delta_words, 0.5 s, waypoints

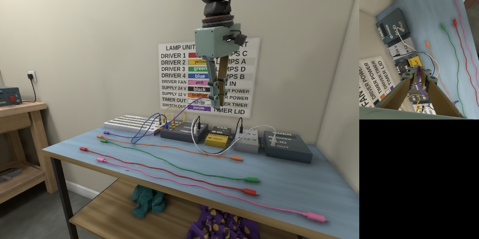R 140 107 595, 12 96 24, -77 24 -59, 12. Camera 1155, 0 29 96, 100 0 0

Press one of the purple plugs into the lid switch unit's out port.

R right 1 down 70 away 47 tipaway 22 cw 8 tipleft 25 close 12
